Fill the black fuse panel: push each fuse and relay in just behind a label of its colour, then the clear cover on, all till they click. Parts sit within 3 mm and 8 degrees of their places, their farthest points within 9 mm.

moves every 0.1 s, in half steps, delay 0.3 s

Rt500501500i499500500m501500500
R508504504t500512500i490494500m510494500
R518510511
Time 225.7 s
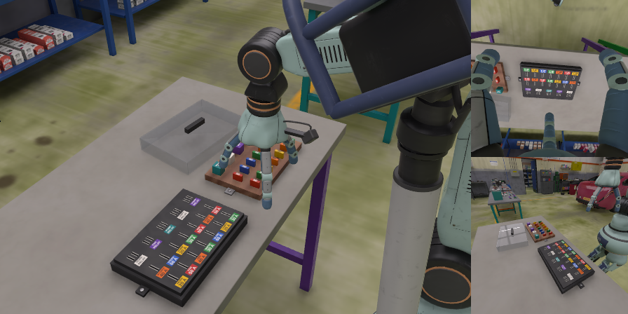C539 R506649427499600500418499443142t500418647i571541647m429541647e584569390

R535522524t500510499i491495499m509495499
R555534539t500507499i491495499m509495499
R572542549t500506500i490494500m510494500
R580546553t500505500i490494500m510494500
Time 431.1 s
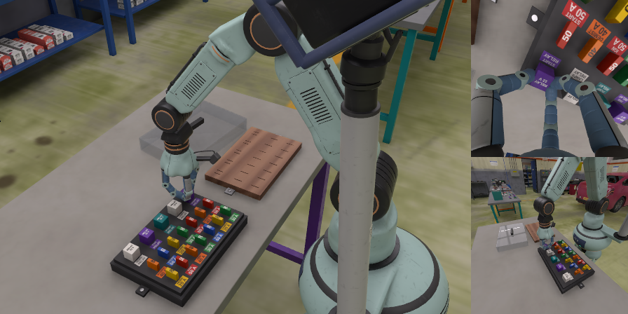C539 R460709477502600499449500414013t500470645i505505644m496506643e513584454

R500486500t500490500i513507500m486507501
R500472503t500484501i522511501m478510502
R500468520500504500500t500489501i520509501m479509502
R500470537500510500500t500499501i514506501
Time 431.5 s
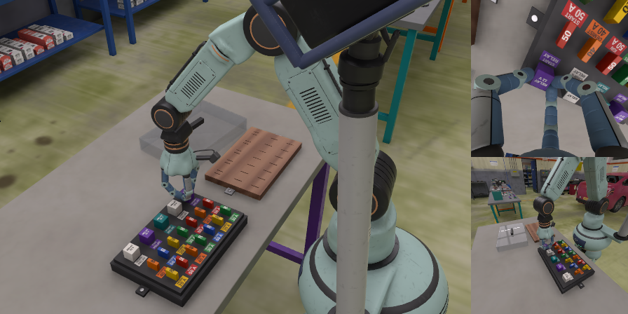C539 R460708477503600498449500414021t500466645i508508645m493508644e514583454

R499480553500522500500t500506501m493503501
R499490563502532499500t500509500
R499496563502536499500t500507500
R498498558502536499500
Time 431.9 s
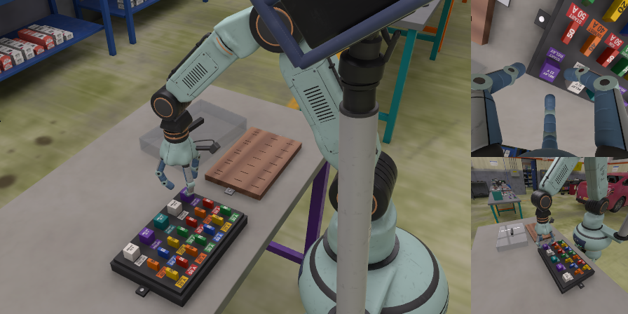C539 R459702483502600498445499417059t500455646i529518646m471517646e517582456

R499500557502536499500
R499500557500536500500
R498498558501538502500
R498500558503538500500
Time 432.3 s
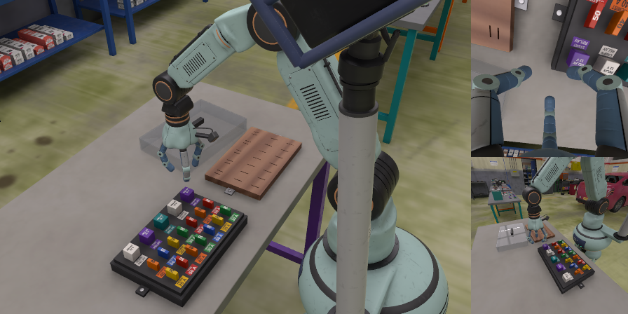C539 R459701496502600498424500435056t500464646i531518647m469518647e515585461

R501500559502538499500
R501500559502538499500
R498500558503536500500
R499502557503536500500
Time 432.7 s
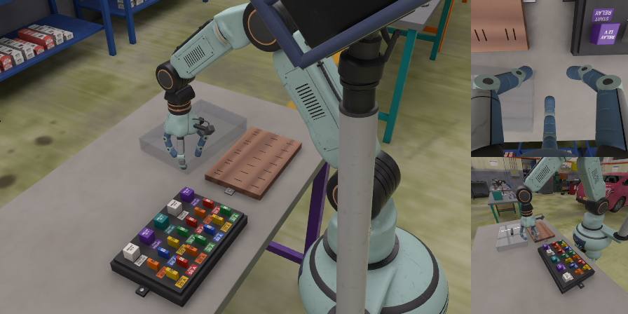C539 R459700509501600498409500459056t500464646i531518647m469518647e514588467

R499500557503538500500
R498500558502538499500
R498500558500536500500
R499500557501536502500
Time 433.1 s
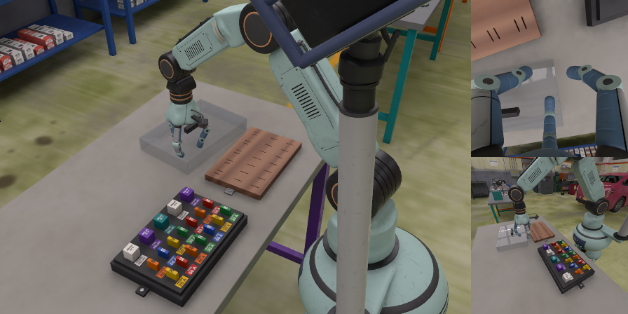C539 R459701522501600498401501486056t500464647i531518647m469518647e512593474

R499500557503538500500
R499500557502538499500
R499500560502536499500
R498500558503536500500
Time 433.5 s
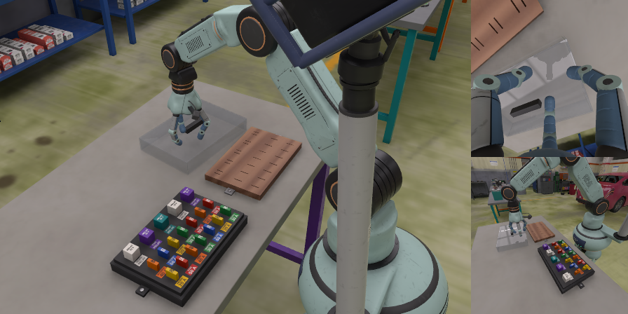C539 R459700535500600498401500515056t500464647i531518647m469518647e511598481

R501502559503538500500
R499502557503536500500
R497506561500532500500
R497508561500526500500
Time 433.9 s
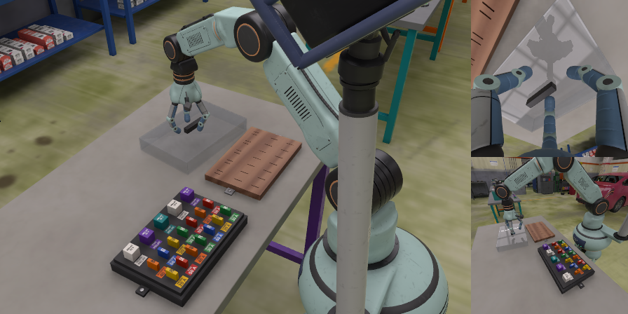C539 R458700548500600499409501542056t500464647i531518647m469518647e510605488

R500512544502514499500
R500512524503504500500
R499508508
hold
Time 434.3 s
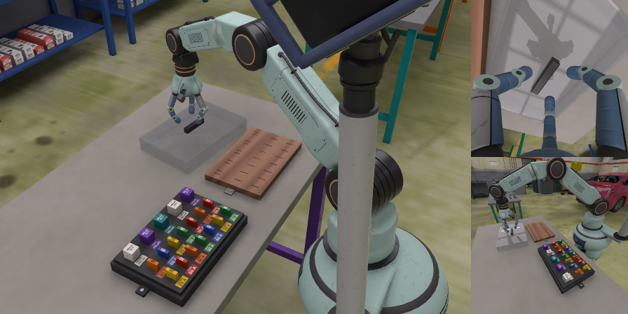C539 R458702561500600499421501561056t500464647i531518647m469518647e508615495

R500500500500500500500
hold
R502502499t500505500i496497500m504497500
R502508499t500511497i487492496m513492496
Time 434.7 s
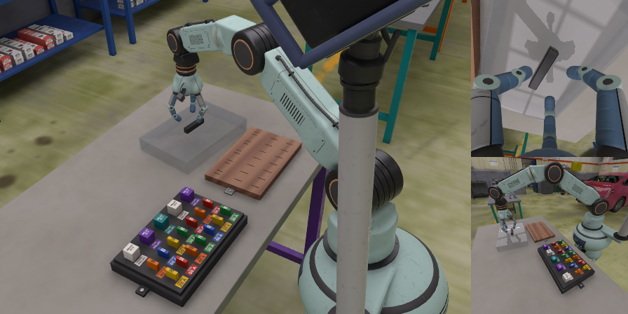C539 R458703563500600500421500561056t500464647i531518647m469518647e508616496

R502514499t500503500i497498500m503498500
R502524499t500512496i485491494m516491494
R502530499t500497502i504502502m496502502
R500526500
R500520500t500492503m491505503
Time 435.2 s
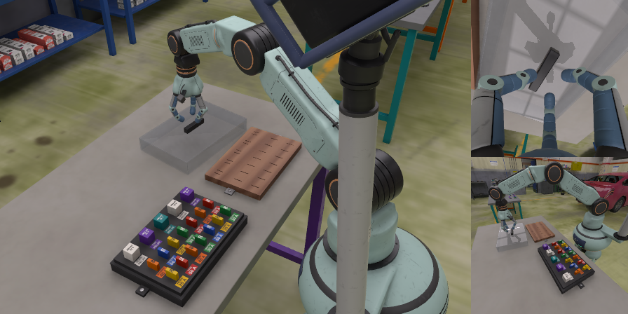C539 R458705562500600500421500561040t500471645i524514645m476514645e508617496

Rt500497501
R500502500t500499500
hold
Ri502502500m497502500
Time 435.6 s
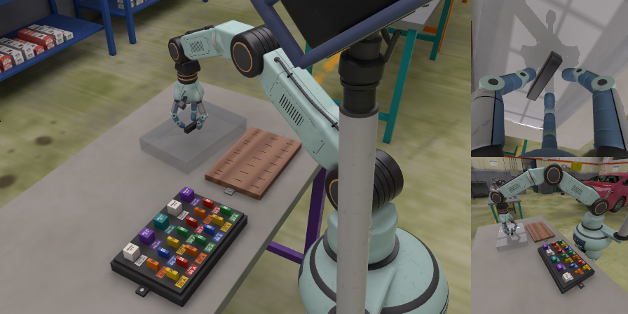C539 R459710562500600500421500561045t500468647i526515646m475514646e508618497

Ri491495500m509495500
Rt500501500i489494502m512493502
Rm511494502
Ri497498503m502498503
Ri496498500m504498500
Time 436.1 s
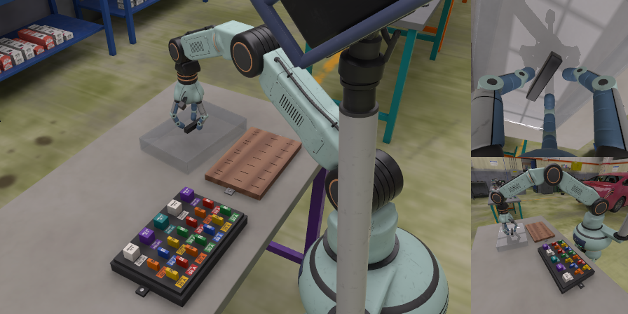C539 R459710562500600500421500561041t500468647i523513647m477513647e508618497

hold
hold
Ri498499500
hold
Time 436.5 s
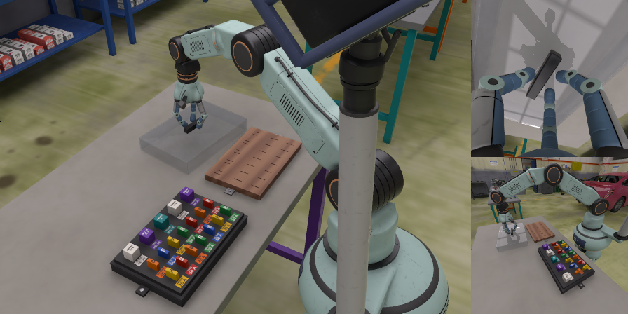C539 R459709563500600500421499561031t500469647i516509649m482511649e508618497

hold
Rt500506500i491495498m510494498
hold
Rt500506500i492495498
Rt500500499i495497499m508495498
Rm506496499
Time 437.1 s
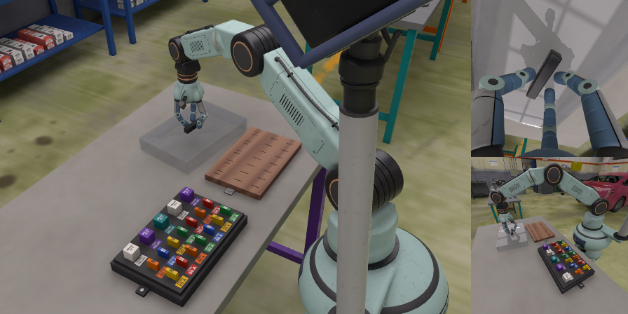C539 R459709563500600501421500561022t500471647i510506648m486509649e508618497

Rt500510496i490494493m511493493
Rt500527488i472484475m528484476
Rt500539477i461479454m539478455
Rt500540473i459478447m541478449
